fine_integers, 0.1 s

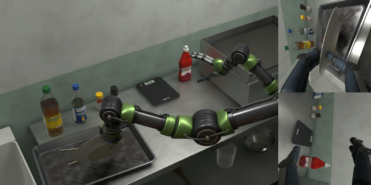R 531 -284 246, 96 -14 -26, 25 -4 97, 126, tips 0 -75 146, 12 74 147, -12 74 147. L 805 290 251, 45 -50 -74, -52 53 -67, 0, tips 0 11 143, 12 -2 145, -12 -3 145. Camera 331 1368 1356, 23 -76 -61, -96 -27 -3
53100,-28372,24566,14718,12790,9839,12610,0,-7486,14559,1151,7368,14672,-1152,7368,14672,80505,28999,25138,-10139,25280,-9866,0,0,1112,14251,1151,-208,14494,-1152,-289,14534

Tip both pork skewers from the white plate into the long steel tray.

53042,-28374,24597,14711,12783,9849,12610,0,-7483,14560,1152,7361,14675,-1151,7361,14675,80690,29017,25480,-10121,25287,-9765,0,0,-477,13688,1151,2520,12324,-1152,2592,12262
